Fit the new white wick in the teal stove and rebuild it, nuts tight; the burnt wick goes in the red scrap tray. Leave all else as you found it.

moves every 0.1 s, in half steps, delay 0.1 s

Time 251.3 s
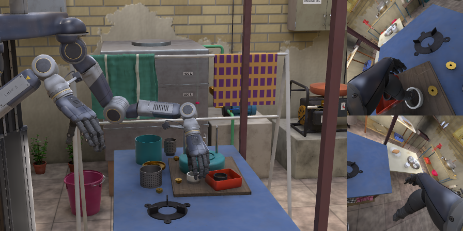C515 R434601555500600500588500452096t515488623i521606624m504606625r487607622l472604602e353593538 L517665657500600500474500596070t515496625i521411626m504411625r487410622l473411609e439614702

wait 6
L495500527501504497500t500496500i500504500m500504500r500505500l500501500
L493500549501508494500
L494504554500508493500i500504500
L494508544501508494500t501493500i500503500m500502500l499498499
L496520524t500499500i500501500m500501500
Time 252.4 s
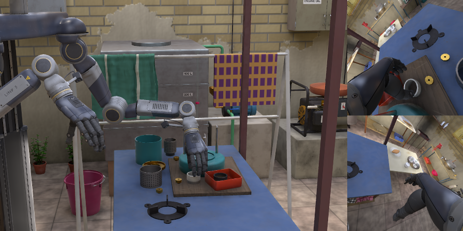C515 R434601555500600500588500452096t515488623i521606624m504606625r487607622l472604602e353593538 L516665665504600501478500598063t515492625i521414626m504415625r487414622l474416610e437615705

L497530507t501492500i500504500m500503500
L498530501t500502500i500499500m500500499
L498526501i500499500m500499500
L498514501
hold
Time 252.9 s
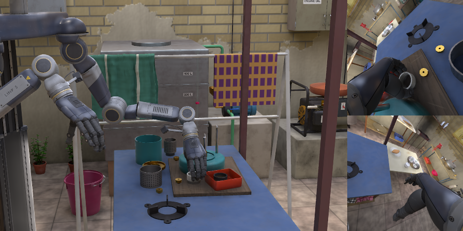C515 R434601555500600500588500452096t515488623i521606624m504606625r487607622l472604602e353593538 L516672668505600501480500598058t515489625i521416626m504416625r488415622l473416611e436615705

L497498499
Lt500496500i500504500m500505500r500505500l499498499
Ll499498499
Lt500496500i500504500m500505500r500505500l499498498
Lt500496500i500505500m500505500r500505500l499497498
